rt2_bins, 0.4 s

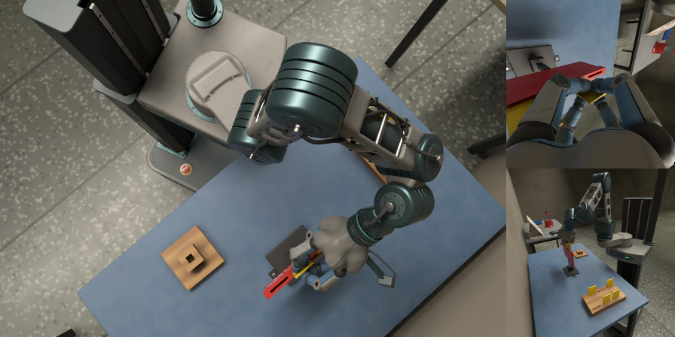R 399 -278 262, -27 -64 -72, -86 -18 48, 6, tips 0 -12 156, 12 0 156, 0 13 156, -13 0 156. Base. Camera 283 -247 1090, -7 12 -99, 90 44 -1

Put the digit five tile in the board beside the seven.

0 128 128 128 128 128 128 197 128 114 129 141 128 129 128 141 129 115 128 129 128 128 128
